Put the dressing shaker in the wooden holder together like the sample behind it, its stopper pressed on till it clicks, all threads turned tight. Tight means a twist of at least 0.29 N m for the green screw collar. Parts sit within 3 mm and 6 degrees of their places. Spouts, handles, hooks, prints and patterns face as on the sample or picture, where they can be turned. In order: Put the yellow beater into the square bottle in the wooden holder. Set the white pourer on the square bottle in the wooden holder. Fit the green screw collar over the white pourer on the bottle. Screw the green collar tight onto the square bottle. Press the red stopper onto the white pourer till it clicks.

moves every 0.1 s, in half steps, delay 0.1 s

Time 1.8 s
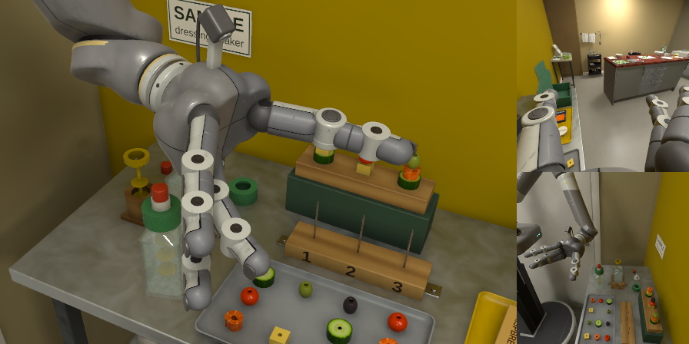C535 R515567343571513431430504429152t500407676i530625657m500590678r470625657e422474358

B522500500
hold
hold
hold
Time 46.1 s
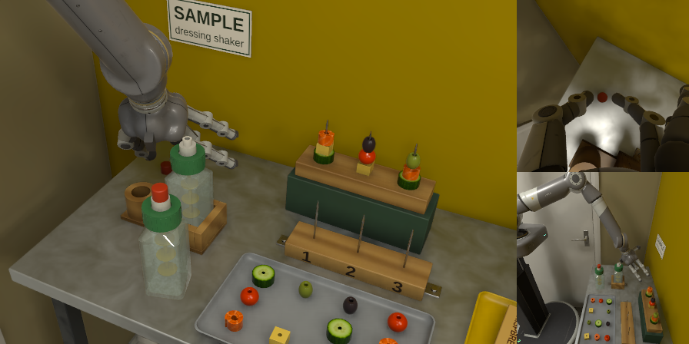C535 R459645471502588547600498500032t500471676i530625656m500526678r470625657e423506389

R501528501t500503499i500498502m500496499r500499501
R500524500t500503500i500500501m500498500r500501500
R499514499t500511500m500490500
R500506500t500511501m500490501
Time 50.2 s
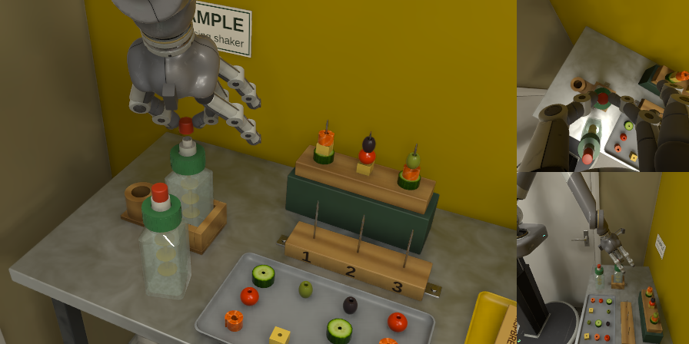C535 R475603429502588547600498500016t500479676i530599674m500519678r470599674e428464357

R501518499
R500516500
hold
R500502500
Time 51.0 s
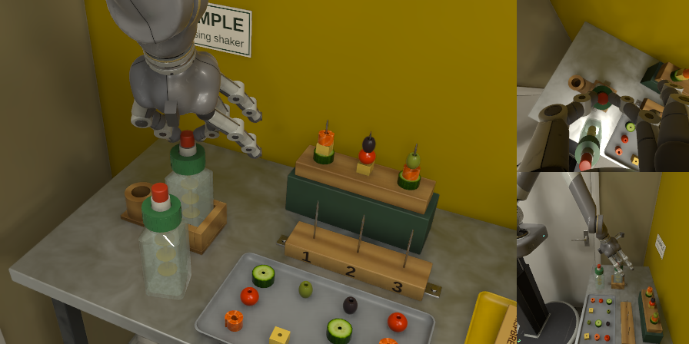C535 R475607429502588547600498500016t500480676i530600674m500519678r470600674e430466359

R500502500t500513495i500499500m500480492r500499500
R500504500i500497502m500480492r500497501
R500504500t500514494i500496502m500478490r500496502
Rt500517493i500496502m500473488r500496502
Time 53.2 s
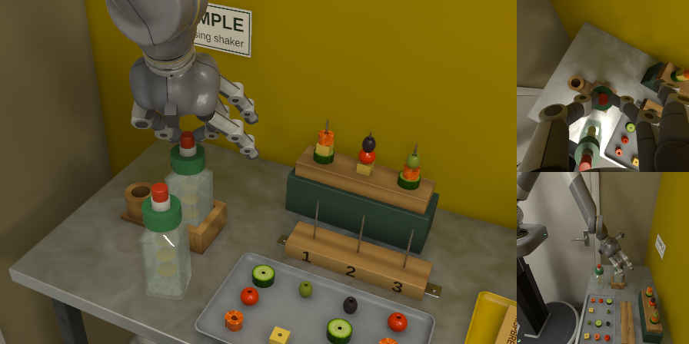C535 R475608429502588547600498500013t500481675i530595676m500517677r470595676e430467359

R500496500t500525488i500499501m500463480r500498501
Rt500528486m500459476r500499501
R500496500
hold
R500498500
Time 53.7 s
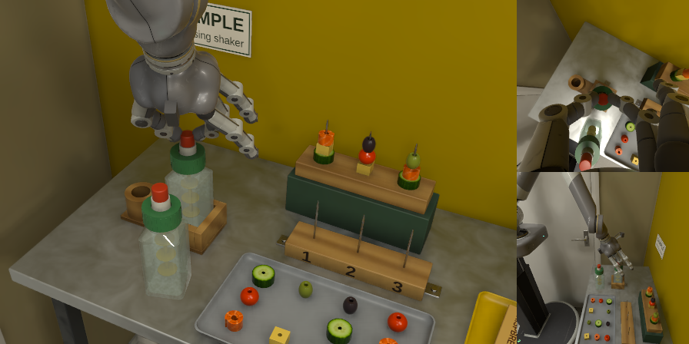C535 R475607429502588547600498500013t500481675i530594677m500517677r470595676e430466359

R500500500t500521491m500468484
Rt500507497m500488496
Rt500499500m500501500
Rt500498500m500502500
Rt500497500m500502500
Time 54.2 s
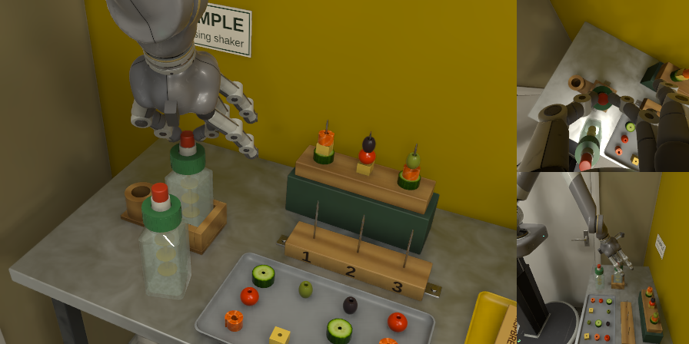C535 R475607429502588547600498500016t500480675i530594677m500519678r470595677e430466359

hold
hold
hold
Rt500496500i500515492m500504500r500515492
Rt500489500i500520488m500512500r500520488
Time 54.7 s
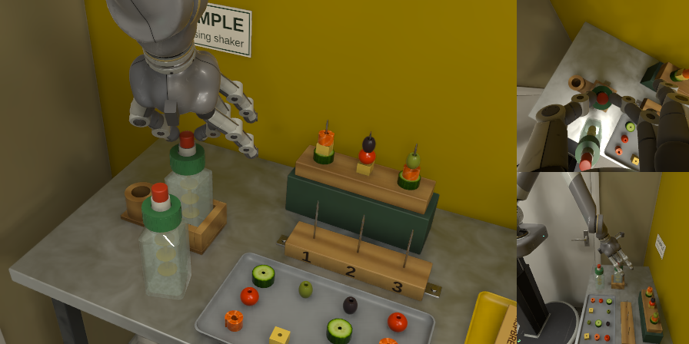C535 R475607429502588547600498500020t500477675i530594677m500521678r470595677e430466359

R500496500t500489500i500521487r500521487
R500486500i500515489r500516489
R500474497i500511492r500510492
R500454492i500508494r500505495
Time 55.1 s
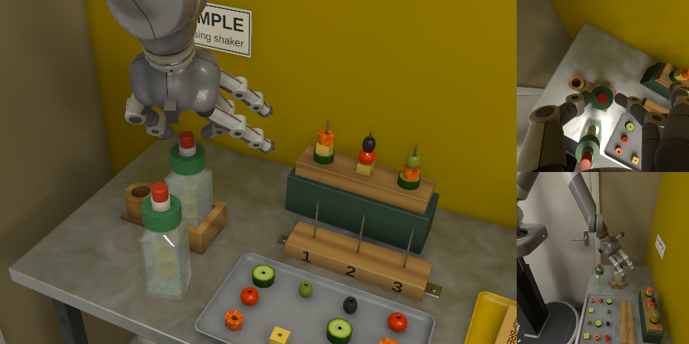C535 R475606429502588547600498500041t500467675i530616663m500532678r470619662e429465358

R500438486r500504496
R499432479
R497434477r500505496
R500448483r500505496
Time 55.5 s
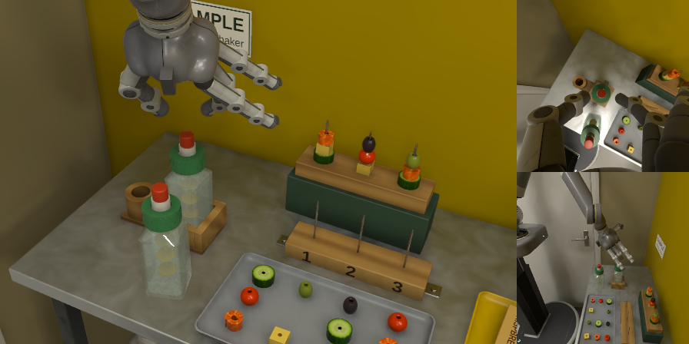C535 R475593426502588547600498500044t500465675i530624657m500532678r470620661e426458348

R501468487
R500486494
R500496500
hold
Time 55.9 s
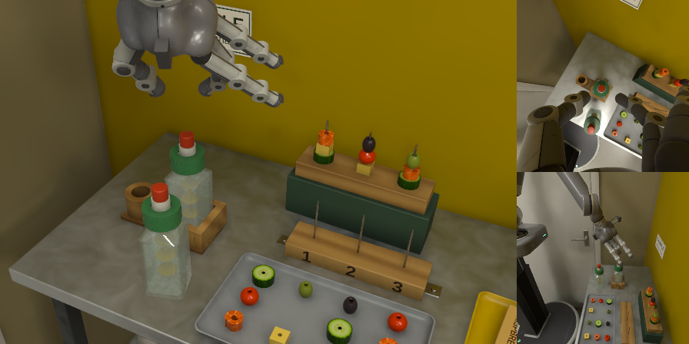C535 R475585423502588547600498500044t500465675i530624657m500532678r470623658e423454342

R500500500
hold
hold
hold
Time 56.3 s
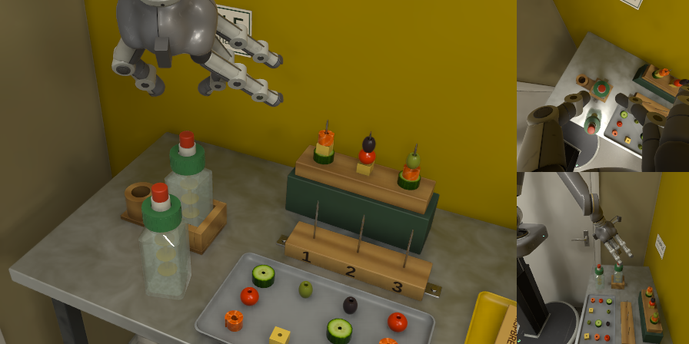C535 R475585423502588547600498500044t500465675i530624657m500532678r470623658e423454342

hold
hold
hold
hold
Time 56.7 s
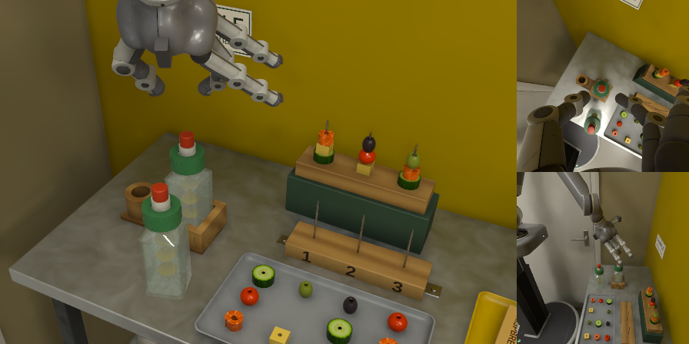C535 R475585423502588547600498500044t500465675i530624657m500532678r470623658e423454342

done
